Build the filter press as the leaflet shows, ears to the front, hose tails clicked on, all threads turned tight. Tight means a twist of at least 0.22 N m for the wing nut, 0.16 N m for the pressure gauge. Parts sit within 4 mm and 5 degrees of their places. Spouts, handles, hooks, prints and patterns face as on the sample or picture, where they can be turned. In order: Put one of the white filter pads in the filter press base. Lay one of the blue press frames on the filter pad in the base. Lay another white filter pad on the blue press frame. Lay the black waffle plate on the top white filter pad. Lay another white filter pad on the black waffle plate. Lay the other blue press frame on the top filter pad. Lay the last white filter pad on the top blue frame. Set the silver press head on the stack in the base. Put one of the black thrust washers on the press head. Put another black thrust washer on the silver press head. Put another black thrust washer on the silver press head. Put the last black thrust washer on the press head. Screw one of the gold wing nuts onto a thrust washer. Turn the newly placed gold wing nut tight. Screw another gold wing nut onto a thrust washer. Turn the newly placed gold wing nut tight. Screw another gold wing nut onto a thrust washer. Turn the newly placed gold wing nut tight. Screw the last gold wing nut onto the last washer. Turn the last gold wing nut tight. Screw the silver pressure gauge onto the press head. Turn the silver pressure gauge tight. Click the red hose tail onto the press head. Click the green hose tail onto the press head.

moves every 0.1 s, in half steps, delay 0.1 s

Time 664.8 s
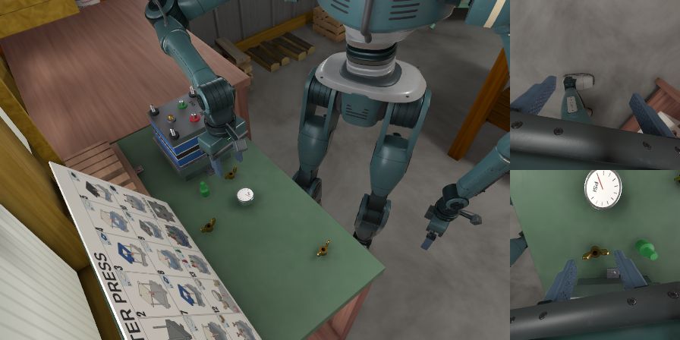C548 R474658391500600500430500429057e441589457 L632759395500600500440500420110e648631393

R500526500
R500518500
R500510500
hold
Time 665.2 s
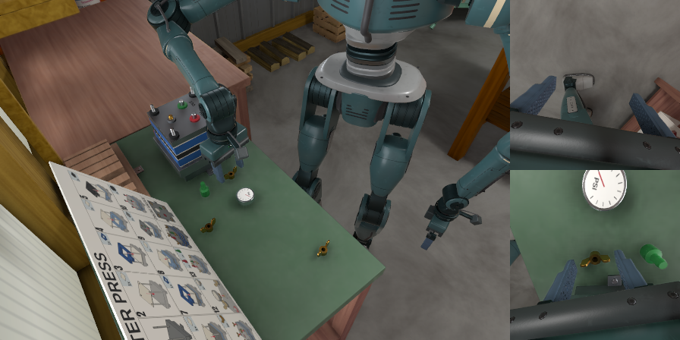C548 R474663391500600500430500428057e442591456 L632759395500600500440500420110e648631393

hold
R500500500500500500460
R500500500500500500460
R500500500500500500460
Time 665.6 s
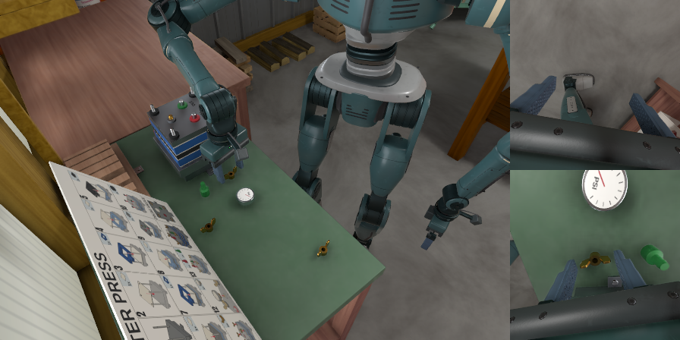C548 R474663391500600500430500428047e442591456 L632759395500600500440500420110e648631393

R500500500500500500460
R500500500500500500490
R500500500500500500490
R500498500500500500490
R500492500
R500482500
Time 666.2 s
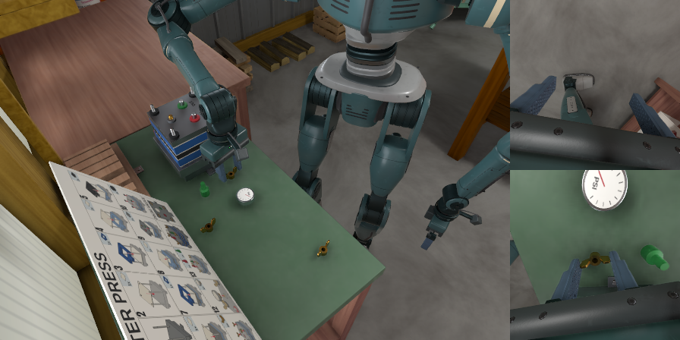C548 R474663391500600500430500428043e442591456 L632759395500600500440500420110e648631393

R498466498500502500500
R495450495500508500500
R490430487500518500500
R485418482500528500500
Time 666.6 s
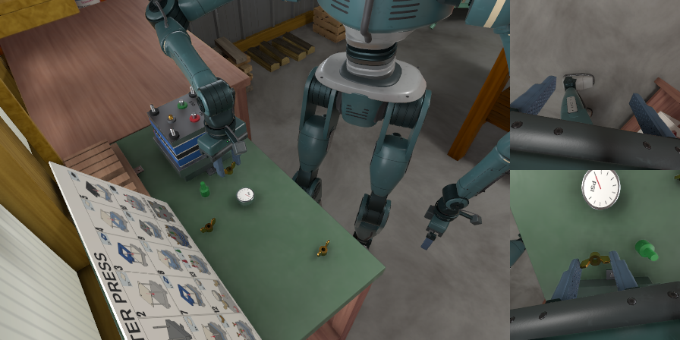C548 R473654390500600500427500431043e441587456 L632759395500600500440500420110e648631393

R481408478500536500500
R477406479500538500500
R473408482500538500500
R472414486500538500500
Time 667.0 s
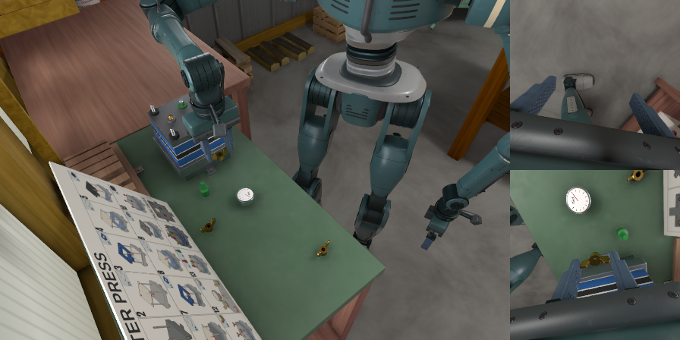C548 R469635386500600500412500452043e439581455 L632759395500600500440500420110e648631393

R463428495500540500500
R454440506500540500500
R444454518502538500500
R441464525500538500500e491474536
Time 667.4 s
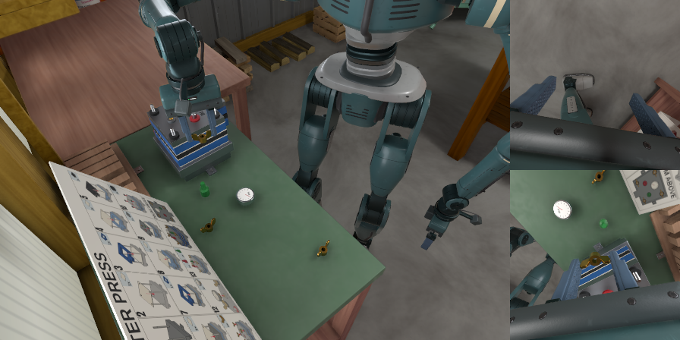C548 R461621385500600500402500479043e438576457 L632759395500600500440500420110e648631393

R443472526500538502500
R453480523500538502500
R464490517500538500500
R475498512500538500500
